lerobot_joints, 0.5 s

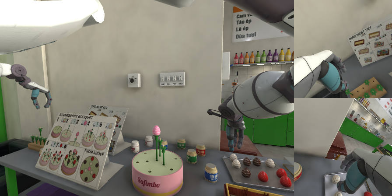R joints 93 49 -101 74 50 -51 74, 865 -443 89, 1 1 -100, 88 -48 1, 45, tips 21 25 153, 34 90 155, 9 91 155. L joints 94 86 -82 81 97 -50 -11, 655 726 291, 1 -1 -100, -100 7 -1, 31, tips 22 -33 154, 33 -84 154, 9 -84 154. Torso joints 533. Base. Camera 34 -296 417, 92 37 -9, 37 -93 -2
{"right_j1.pos": 93.5, "right_j2.pos": 49.3, "right_j3.pos": -101.4, "right_j4.pos": 73.5, "right_j5.pos": 49.8, "right_j6.pos": -51.2, "right_j7.pos": 74.4, "right_grip.pos": 38, "right_thumb_x.pos": 21.1, "right_thumb_y.pos": 25.4, "right_thumb_z.pos": 153.3, "right_index_x.pos": 33.6, "right_index_y.pos": 90.3, "right_index_z.pos": 155.0, "right_middle_x.pos": 9.2, "right_middle_y.pos": 90.8, "right_middle_z.pos": 154.6, "left_j1.pos": 94.0, "left_j2.pos": 86.0, "left_j3.pos": -82.3, "left_j4.pos": 81.5, "left_j5.pos": 96.8, "left_j6.pos": -50.0, "left_j7.pos": -10.9, "left_grip.pos": 26, "left_thumb_x.pos": 21.6, "left_thumb_y.pos": -32.7, "left_thumb_z.pos": 153.6, "left_index_x.pos": 33.2, "left_index_y.pos": -83.7, "left_index_z.pos": 154.2, "left_middle_x.pos": 9.2, "left_middle_y.pos": -84.1, "left_middle_z.pos": 154.0, "t1.pos": 532.6, "forward.pos": 0.0, "left.pos": 0.0, "turn_left.pos": 0.0}

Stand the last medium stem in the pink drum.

{"right_j1.pos": 93.1, "right_j2.pos": 49.2, "right_j3.pos": -101.5, "right_j4.pos": 73.2, "right_j5.pos": 49.9, "right_j6.pos": -50.9, "right_j7.pos": 74.3, "right_grip.pos": 38, "right_thumb_x.pos": 21.0, "right_thumb_y.pos": 25.5, "right_thumb_z.pos": 153.3, "right_index_x.pos": 33.1, "right_index_y.pos": 90.9, "right_index_z.pos": 154.9, "right_middle_x.pos": 9.3, "right_middle_y.pos": 90.9, "right_middle_z.pos": 154.6, "left_j1.pos": 87.9, "left_j2.pos": 81.4, "left_j3.pos": -87.7, "left_j4.pos": 69.0, "left_j5.pos": 104.9, "left_j6.pos": -39.9, "left_j7.pos": -19.3, "left_grip.pos": 26, "left_thumb_x.pos": 21.7, "left_thumb_y.pos": -32.7, "left_thumb_z.pos": 153.7, "left_index_x.pos": 33.0, "left_index_y.pos": -83.8, "left_index_z.pos": 154.1, "left_middle_x.pos": 9.1, "left_middle_y.pos": -85.0, "left_middle_z.pos": 153.9, "t1.pos": 534.1, "forward.pos": 0.0, "left.pos": 0.1, "turn_left.pos": 0.0}
